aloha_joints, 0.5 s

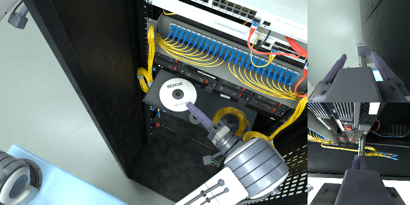R joints 31 51 115 82 90 -76, 701 -154 401, 38 92 -4, -1 -4 -100, 0. L joints 0 5 84 0 91 0, 636 185 629, 0 0 -100, 0 -100 0, 80. Torso joints 917. Camera 348 -198 1219, 35 17 -92, 44 -90 0
[0.000, 0.090, 1.459, 0.000, 1.592, 0.000, 1.00, 0.533, 0.887, 2.015, 1.425, 1.566, -1.335, 0.00, 0.917]

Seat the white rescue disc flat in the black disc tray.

[-0.001, 0.090, 1.459, 0.000, 1.593, 0.000, 1.00, 0.523, 0.946, 1.974, 1.429, 1.581, -1.351, 0.30, 0.917]
